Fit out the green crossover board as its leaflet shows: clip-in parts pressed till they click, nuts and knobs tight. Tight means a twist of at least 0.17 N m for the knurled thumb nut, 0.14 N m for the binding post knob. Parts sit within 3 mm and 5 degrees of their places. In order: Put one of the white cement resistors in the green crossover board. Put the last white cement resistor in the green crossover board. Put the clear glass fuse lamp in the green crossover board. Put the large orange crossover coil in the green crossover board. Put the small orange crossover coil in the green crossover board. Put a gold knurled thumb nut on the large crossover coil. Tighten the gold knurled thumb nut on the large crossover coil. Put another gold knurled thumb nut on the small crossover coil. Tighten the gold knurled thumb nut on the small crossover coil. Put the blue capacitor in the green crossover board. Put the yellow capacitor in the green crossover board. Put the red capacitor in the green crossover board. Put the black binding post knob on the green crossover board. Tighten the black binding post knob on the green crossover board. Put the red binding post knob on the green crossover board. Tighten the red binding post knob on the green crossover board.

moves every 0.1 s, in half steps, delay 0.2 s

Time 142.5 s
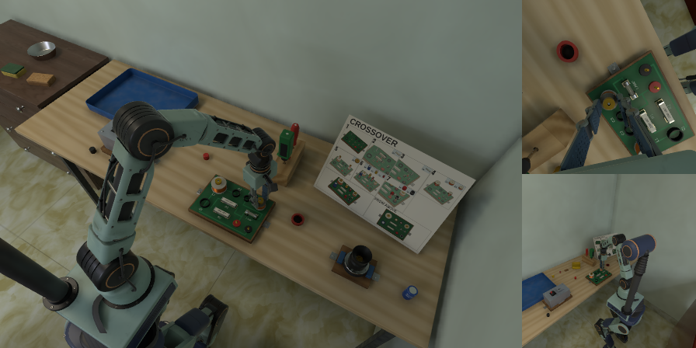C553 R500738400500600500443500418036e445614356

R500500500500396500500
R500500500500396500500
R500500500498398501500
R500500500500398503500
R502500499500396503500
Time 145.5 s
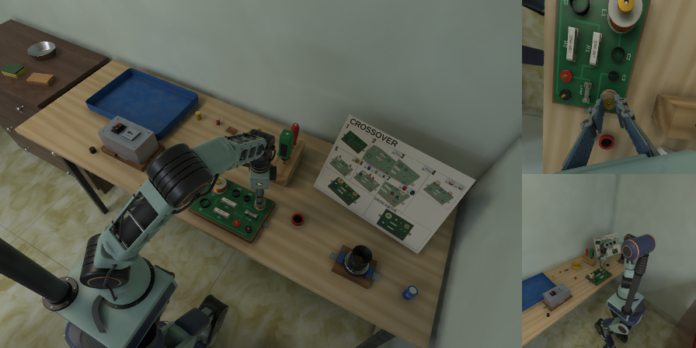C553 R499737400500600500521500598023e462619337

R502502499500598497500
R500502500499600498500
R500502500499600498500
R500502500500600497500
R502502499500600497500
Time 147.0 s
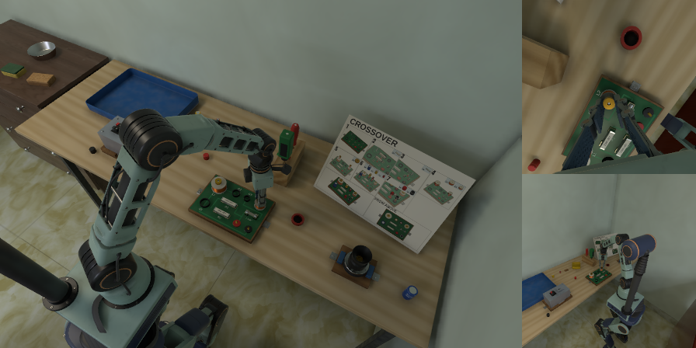C553 R500737400500600500515500401023e448614353

R500502500500600500500
R500502500499600498500
R500502500500602497500
R500502500500600497500
R500502500500602500500
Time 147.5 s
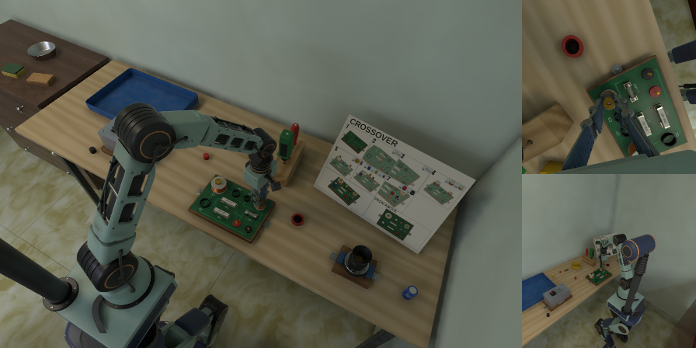C553 R500738400500600500428500431023e444615358

R500502500500602500500
R500502500500596497500
R500500500500570497500
R500500500500540500500
R500498500500518500500
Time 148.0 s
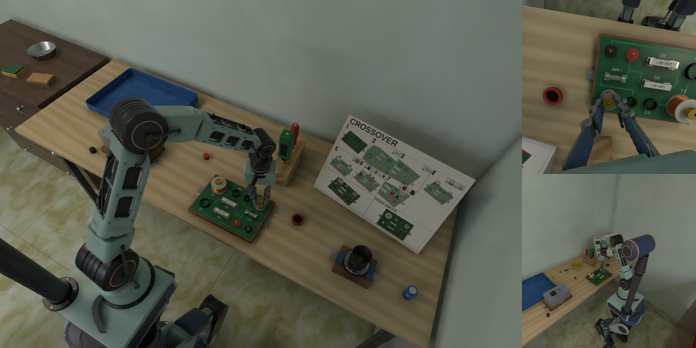C553 R500738400500600500403500524024e439616364

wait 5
R500496500
hold
hold
R500496500500542500500e498500504
R500496500500578500500
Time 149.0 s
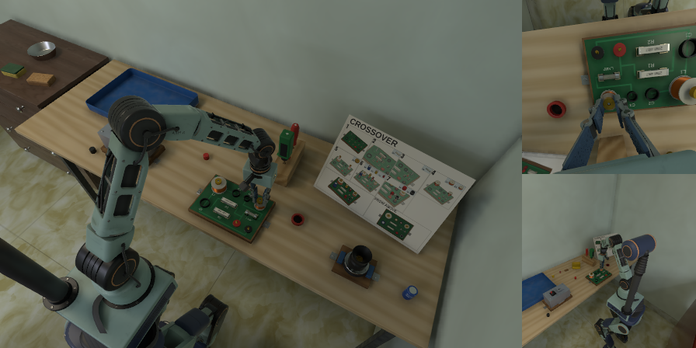C553 R500738400500600500406500535024e438616365

R500496500500566500500
R500496500500540497500
R500496500499520498500
R500496500500508500500
hold
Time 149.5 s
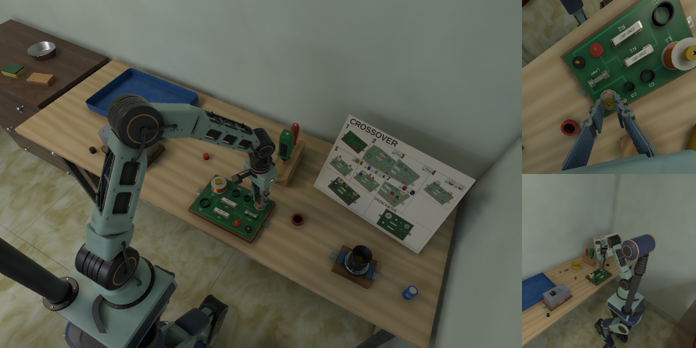C553 R500738400500600500432500573024e437616367

hold
R500496500500500500514
hold
hold
hold
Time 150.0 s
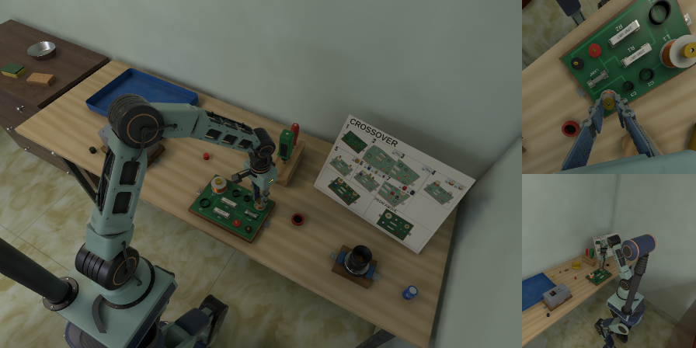C553 R500738400500600500433500574036e437616367

R498500501500476500500
R499498498500434500500
R499496498498406501500
R500496500498398501500
R503488498498420501500
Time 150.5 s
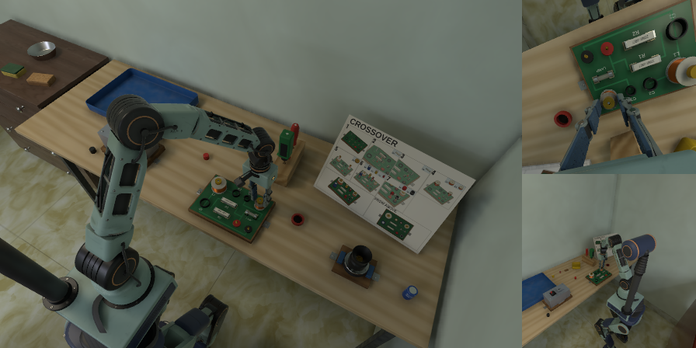C553 R500737400500600500408500539038e438615364

R511470491498458501500
R529458478496476501514
R549458459493474500500
R567464446490470500500
R576470441489468499500
